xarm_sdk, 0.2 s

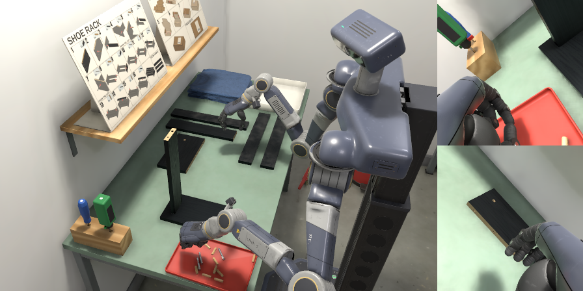R 481 -259 162, 0 0 -100, 97 26 0, 51, tips 15 14 124, 21 79 126, 4 80 125, -13 80 122, -27 82 109. L 461 276 51, 13 -1 -99, -99 0 -13, 0, tips 17 -39 106, 19 -51 108, 7 -44 68, -10 -42 60, -21 -40 55. Base. Camera 130 1003 1093, 24 -75 -62, -95 -31 0
right.set_servo_cartesian([480.9, -258.7, 162.0, 179.8, 0.0, 105.2])
right.set_gripper_position(448)
right.move_thumb(15.0, 14.1, 124.2)
right.move_index(21.3, 79.5, 125.5)
right.move_middle(3.9, 79.8, 124.9)
right.move_ring(-12.6, 79.7, 121.6)
right.move_little(-27.4, 82.0, 109.5)
left.set_servo_cartesian([460.7, 276.4, 51.3, -172.2, -0.4, -90.1])
left.set_gripper_position(0)
left.move_thumb(17.3, -39.0, 105.9)
left.move_index(19.2, -50.8, 107.5)
left.move_middle(6.7, -44.3, 67.5)
left.move_ring(-10.0, -41.7, 60.3)
left.move_little(-21.2, -40.4, 54.7)
base.move(0.0, 0.0, 0.0)

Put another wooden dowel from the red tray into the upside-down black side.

right.set_servo_cartesian([480.7, -258.7, 162.1, 179.8, 0.0, 105.2])
right.set_gripper_position(446)
right.move_thumb(15.0, 14.2, 124.2)
right.move_middle(3.9, 79.9, 124.8)
left.set_servo_cartesian([446.5, 272.3, 46.3, -175.1, -4.4, -91.2])
left.move_thumb(17.3, -34.0, 106.9)
left.move_index(18.2, -58.3, 107.5)
left.move_middle(6.7, -43.7, 71.6)
left.move_ring(-10.0, -40.6, 64.4)
left.move_little(-21.2, -40.4, 57.2)
base.move(0.0, -0.1, 0.0)
